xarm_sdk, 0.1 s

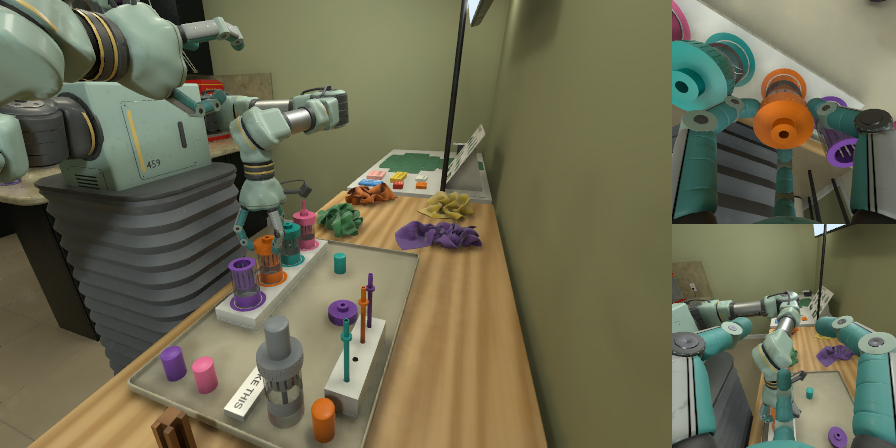R 398 -141 474, 0 100 0, 83 0 -55, 72, tips 0 -44 146, 38 22 146, -38 22 146. L 366 -18 126, 0 0 -100, 87 -50 1, 53, tips 0 34 146, 29 -18 145, -31 -17 146. Base. Camera 739 -537 431, -35 85 -39, 93 37 -2
right.set_servo_cartesian([398.2, -140.8, 474.4, -90.2, -56.5, 0.1])
right.set_gripper_position(429)
right.move_thumb(0.0, -44.0, 146.1)
right.move_index(37.9, 21.6, 146.4)
right.move_middle(-38.1, 22.1, 146.1)
left.set_servo_cartesian([366.1, -18.2, 125.5, 179.7, 0.1, 60.1])
left.set_gripper_position(316)
left.move_thumb(0.0, 34.1, 145.5)
left.move_index(29.2, -17.9, 145.5)
left.move_middle(-30.6, -16.6, 146.1)
base.move(0.0, 0.0, 0.0)

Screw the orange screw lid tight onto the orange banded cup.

right.set_servo_cartesian([398.3, -140.7, 474.5, -90.2, -56.5, 0.1])
right.set_gripper_position(428)
right.move_index(38.0, 21.6, 146.3)
right.move_middle(-38.4, 22.3, 146.0)
left.set_servo_cartesian([365.8, -17.6, 133.3, 179.8, 0.1, 35.1])
left.set_gripper_position(227)
left.move_thumb(0.0, 12.3, 137.3)
left.move_index(3.3, -0.8, 133.4)
left.move_middle(-1.6, -0.6, 132.1)
base.move(-0.2, 0.1, 0.0)
